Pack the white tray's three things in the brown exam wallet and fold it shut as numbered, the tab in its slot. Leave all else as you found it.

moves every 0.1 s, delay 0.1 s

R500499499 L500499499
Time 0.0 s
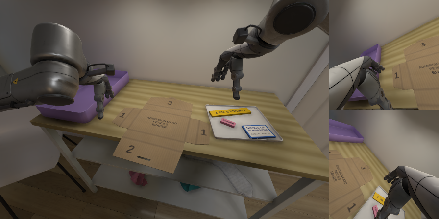C538 R549552345500600500485500599104t509490633i525612635m507613635r489613631e630536303 L449569343500600500514500401104t509510633i525388635m506387635r489387631e372548292 E492538

R500497499 L500497499
R500492499e499494501 L500493499e500495500
R499486499e499487501 L499486499e500488500
R499480498e499483502 L499480499e500482500
R500475498e498480502 L500475498e501479501
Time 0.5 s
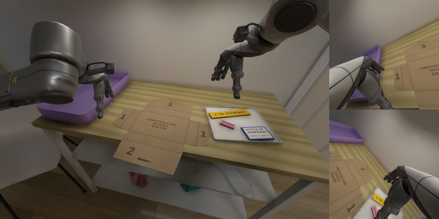C538 R549551345500600500486500599104t509490633i525612635m507613635r489613631e630536303 L449569343500600500514500401104t509510633i525388635m506387635r489387631e372547292 E492538

R500476499e498480502 L500476499e501480501
R500479499e499481502 L500479499e501482501
R499479499e499480502 L500479499e500480500
R499476499e499478501 L500476499e500478500
R500479499e499481501 L499479499e500481500
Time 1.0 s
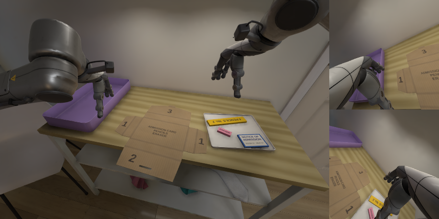C538 R549550345500600500486500599104t509490633i525612635m507613635r489613631e630535303 L449567343500600500514500401104t509510633i525388635m506387635r489387631e372547292 E492538

R500481499e500483501 L499481499e500483500
R499480499e499482501 L500481499e500481501
R499482499e499483501 L500482499e500484501
R500483498e500485501 L500482498e500485501
R500481498e500483501 L500481499e500483500
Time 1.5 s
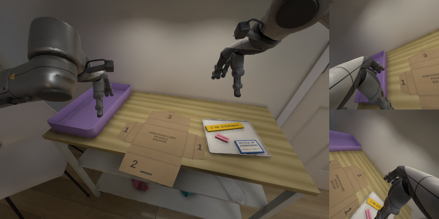C538 R549550345500600500486500599104t509490633i525612635m507613635r489613631e630535303 L449568343500600500514500401104t509510633i525388635m506387635r489387631e372547292 E492538

R500480499e499482501 L500480499e500482500
R500482499e499484502 L499482499e500484500
R499482499e500483502 L499483499e500484500
R499484499e501482500 L500484499e499484500
R500489499e501488500 L500489498e500489500
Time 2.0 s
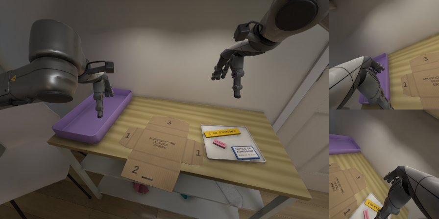C538 R549551345500600500485500599104t509490633i525612635m507613635r489613631e630536303 L449569343500600500514500401104t509510633i525388635m506387635r489387631e372548292 E492538

hold
hold
R499499499
hold
hold
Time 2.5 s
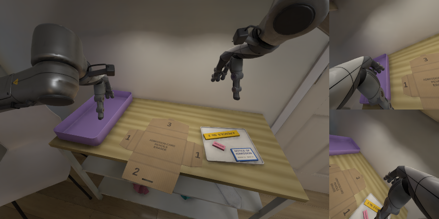C538 R549552345500600500486500599104t509490633i525612635m507613635r489613631e630536303 L449570343500600500514500401104t509510633i525388635m506387635r489387631e372548292 E492538

B500501499
B500504492
B499509480
B499514466
B499520455
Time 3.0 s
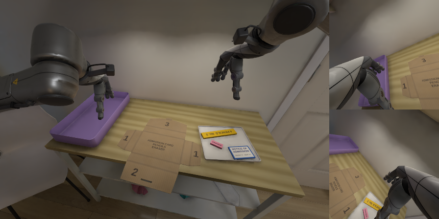C538 R549552345500600500486500599104t509490633i525612635m507613635r489613631e629536306 L449570343500600500514500401104t509510633i525388635m506387635r489387631e372548290 E492538

B499524445
B499528437
B499531430
B500533426
B500534422
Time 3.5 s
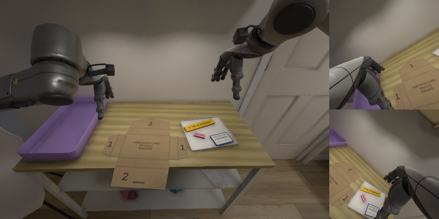C538 R549552345500600500486500599104t509490633i525612635m507613635r489613631e630536303 L449570343500600500514500401104t509510633i525388635m506387635r489387631e372548292 E492538

B500534423
B499533426
B499531430
B499528436
B499524445
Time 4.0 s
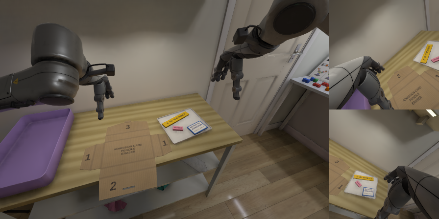C538 R549552345500600500486500599104t509490633i525612635m507613635r489613631e630536303 L449570343500600500514500401104t509510633i525388635m506387635r489387631e372548293 E492538

B499519456
B499514467
B500509480
hold
hold
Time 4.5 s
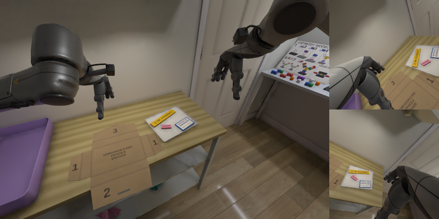C538 R549552345500600500486500599104t509490633i525612635m507613635r489613631e631536303 L450570343500600500514500401104t509510633i525388635m506387635r489387631e372548293 E492538

hold
hold
hold
hold
hold
hold
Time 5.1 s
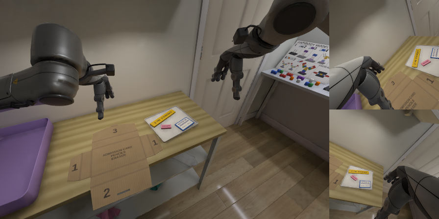C538 R549552345500600500486500599104t509490633i525612635m507613635r489613631e630536303 L449570343500600500514500401104t509510633i525388635m506387635r489387631e372548292 E492538

E509507
E531521
E553537
E561542
E547533
hold
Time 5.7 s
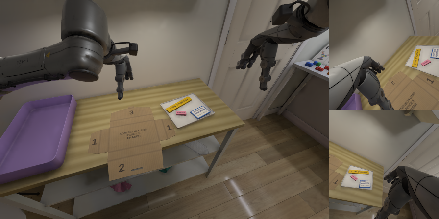C546 R572549334500600500506500600104t509490633i525612635m507613635r489613631e643533277 L474566353500600500494500400104t509510633i525388635m506387635r489387631e388545318 E503546

hold
hold
hold
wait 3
L499501500500501500500
L498508503499503499500
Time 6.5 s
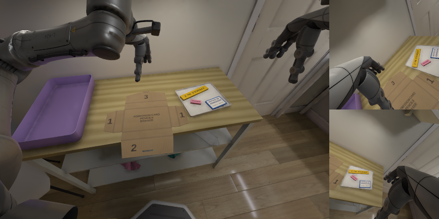C549 R578548330500600500512500599104t509490633i525612635m507613635r489613631e646532269 L482565355500600500488500401104t509510633i525388635m506387635r489387631e394544325 E507548

L496519508498506499500e492520496
L493530512497509498500e489530492
L490539516497512498500e483539487
L485546517498514497500e480544481
L481553518500515498500e478549476
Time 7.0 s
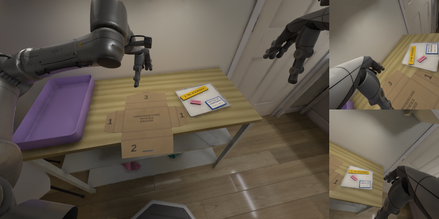C549 R578548330500600500512500599104t509490633i525612635m507613635r489613631e646532269 L479580361502600495472495404104t509510633i525388635m507387635r489387631e387560320 E507548

L477554517502515498500e478545472
L474554514504513499500e478541469
L474549510505511500500e481535470
L476542506505510501500e486528474
L481531503504507501500e490520480
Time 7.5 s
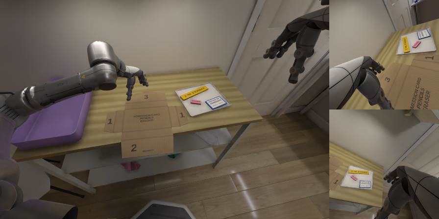C549 R578548330500600500512500599104t509490633i525612635m507613635r489613631e646532269 L467608369502600499449500414104t509510633i525388635m506387635r489387631e376580305 E507548

L488518501503504501500e495512488
L495508500
hold
hold
hold
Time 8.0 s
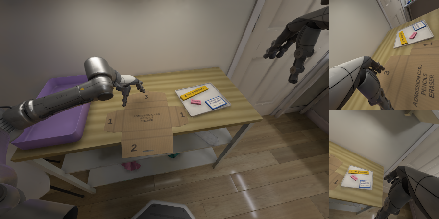C549 R578548330500600500512500599104t509490633i525612635m507613635r489613631e646532269 L463615370501600502445502417104t509510633i525388635m506387635r489387631e374583301 E507548

hold
hold
L500498498
hold
L500498498
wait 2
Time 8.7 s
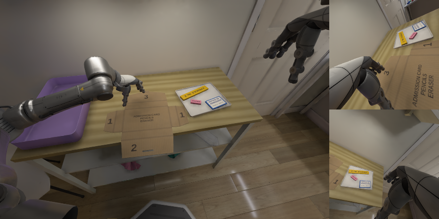C549 R578548330500600500512500599104t509490633i525612635m507613635r489613631e646532269 L463614369501600502445502417104t509510633i525388635m506387635r489387631e374583301 E507548

hold
R498501499500500501500
R493504499499500504500
R486509499497499509500
R477514499494499514500
R469517497492499519500e498518509
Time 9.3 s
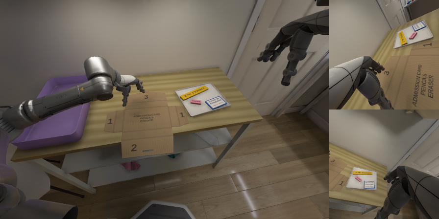C549 R572552330488599495511506599104t509490633i525612635m507613635r489613631e646536271 L463614369501600502445502417104t509510633i525388635m506387635r489387631e374583301 E507548

R463519495489500525500e499523507
R457518493486502531500e499530507
R452514491481505536500e496537510
R448509490476508542500e495543508
R447499492469511548500e494551506
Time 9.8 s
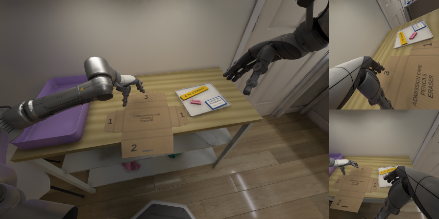C549 R546559325435570471503540591104t509490633i525612635m507613635r489613631e644553275 L463615369501600502445502417104t509510633i525388635m506387635r489387631e374583301 E507548

R452487498462515552500e492555503
R461476507454519554500e489557501
R473469519446520554500e486555500
R486470532439520553500e483555499
R497476544434518552500e481551499
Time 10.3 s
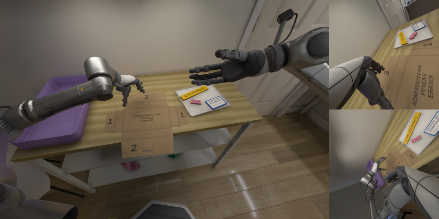C549 R526541336412452497453585525104t509490633i525612635m506613635r489613631e638580276 L463615369501600502445502417104t509510633i525388635m506387635r489387631e374583301 E507548

R505488552430514550500e479547499
R510503559427510548500e477542501
R510519561426508547500
R506535559426506546500
R501547555426505545500
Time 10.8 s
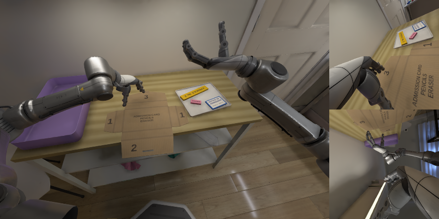C549 R532546368464452580407513466104t509490633i525612635m506613635r489613631e627600277 L463615369501600502445502417104t509510633i525388635m506387635r489387631e374583301 E507548

R496556549427505543500
R492558540432508538500
R491557530438511533500e484500518
R493552521445515527500e488492520
R498545514451518522500e491486521
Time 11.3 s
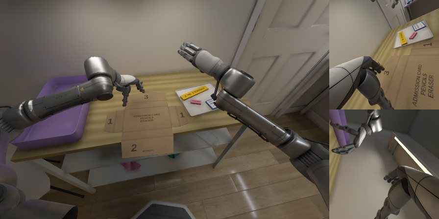C549 R530580389482547587427434520104t509490633i525612635m506613635r489613631e617603285 L463614369501600502445502417104t509510633i525388635m506387635r489387631e374583301 E507548

R502539508456520518500e492483521
R505534502461522514500e493482521
R508530497465523510500e494481520
R510526493469524508500e494481518
R511522490473523505500e494481517
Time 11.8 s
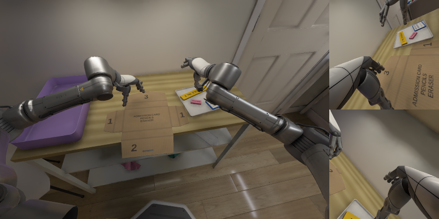C549 R533601388490590542465457583104t509490633i525612635m506613635r489613631e614595295 L463614369501600502445502417104t509510633i525388635m506387635r489387631e374583301 E507548

R512518488477523503500e494482516
R513514487480522501500e495484514
R513510487484520500500e494486512
R512508487487518499500e495487510
R511505488490515498500e495489509
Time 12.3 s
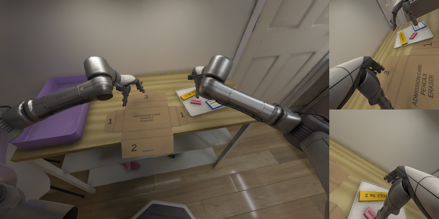C549 R540609381496599512503489599104t509490633i525612635m506613635r489613631e612587301 L463614369501600502445502417104t509510633i525388635m506387635r489387631e374583301 E507548

R509503490492512498500e495491508
R507502492494510498500e496493506
R505500495496507498500e497494505
R503500497
R502499498499501500500
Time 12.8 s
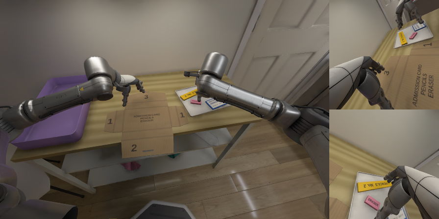C549 R543611377500600502518498598104t509490633i525612635m506613635r489613631e610584303 L463614369501600502445502417104t509510633i525388635m506387635r489387631e374583301 E507548

hold
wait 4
R501499498
hold
hold
hold
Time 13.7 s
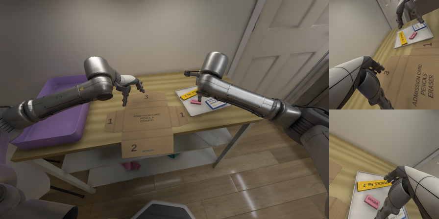C549 R543611377500600502519498598104t509490633i525612635m506613635r489613631e611584303 L463614369501600502445502417104t509510633i525388635m506387635r489387631e374583301 E507548

Li499500500m500502500
Li497500500m499521498r499511501
Li494500500m498547484r499545493
Li493500500m500558458r500563468
Lm501541454r501553444
Lm502517468r502524450
hold
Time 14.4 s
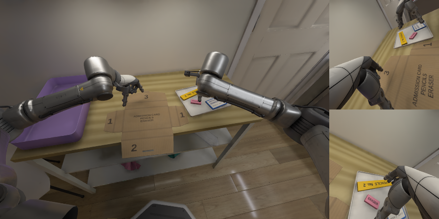C549 R543611377500600502519498598104t509490633i525612635m506613635r489613631e611584303 L463614369501600502445502417073t509510633i517389635m506453588r489457580e374583301 E507548

Lm500501493
Lm500500495r500499498
hold
Rr499489501
Rr499455493
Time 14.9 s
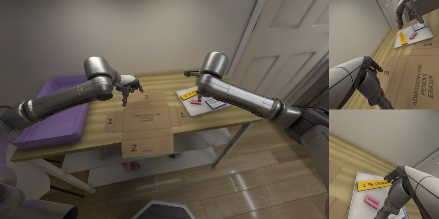C549 R543611377500600502519498598104t509490633i525612635m506613635r489613631e611584303 L463614369501600502445502417073t509510633i517389635m507453581r489456572e374583301 E507548

Ri501500500r500437468
Rr501447444
Rr502476450
hold
hold
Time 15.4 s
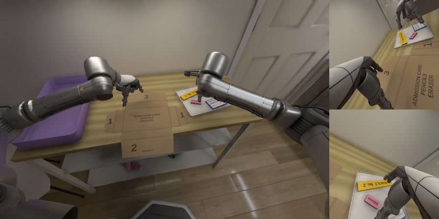C549 R543611377500600502519498598104t509490633i526612635m506613635r489543576e611584303 L463614369501600502445502417073t509510633i517389635m507453581r489456572e374583301 E507548

Rr500501498 L500500499
L501508499
L501516498
L501521498
L500522498
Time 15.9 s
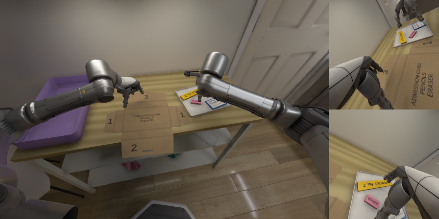C549 R543611377500600502519498598104t509490633i526612635m506613635r489544572e611584303 L463619369501600502445502417073t509510633i517389635m507453580r489456572e375586299 E507548

L501518498
L501513498
L500510499
L500509499
L500505499
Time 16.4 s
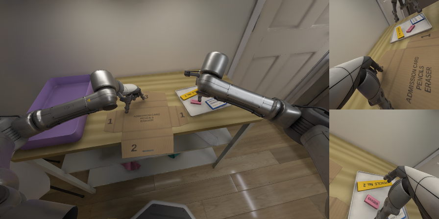C549 R543611377500600502519498598104t509490633i526612635m506613635r489544572e611584303 L463628369501600502445502417073t509510633i517389635m507453580r489456572e375591297 E507548

L501501499
hold
hold
Rt501504501i500498501m500498500 L497500507500501500500
Rt501507501i500494501m500495500 L493500515500503500500
